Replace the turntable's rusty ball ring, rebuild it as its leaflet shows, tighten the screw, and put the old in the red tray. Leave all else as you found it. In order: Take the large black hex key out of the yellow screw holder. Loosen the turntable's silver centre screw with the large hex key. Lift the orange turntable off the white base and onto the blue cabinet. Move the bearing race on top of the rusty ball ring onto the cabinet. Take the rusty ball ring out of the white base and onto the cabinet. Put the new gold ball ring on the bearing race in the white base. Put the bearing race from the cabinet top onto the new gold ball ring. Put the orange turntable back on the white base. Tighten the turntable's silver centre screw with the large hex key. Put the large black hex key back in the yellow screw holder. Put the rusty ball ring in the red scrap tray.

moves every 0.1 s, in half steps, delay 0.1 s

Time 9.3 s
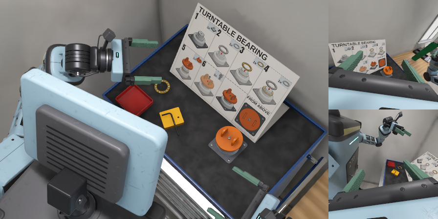C563 R520751319426518564555461574110e551814262 L482737406596526508509497400110e380780416

R491490509485488511460 L504520500490496503460
R486482521471482518460 L508542503479492506460
R479474533454478527460 L512562505469488510460
R470470548439480535467 L512580505461484511460
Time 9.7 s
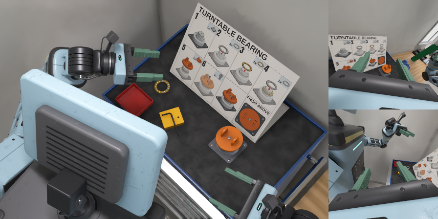C563 R517747323416520550548486586059e558806263 L483745406594531510516483403059e381784415

R463470565427486543500 L514600505451480514460
R455478585418498544500 L512614503444476518470
R448490604413514541500 L510622499442474518500
R447510616415528534500 L506624494440470518500
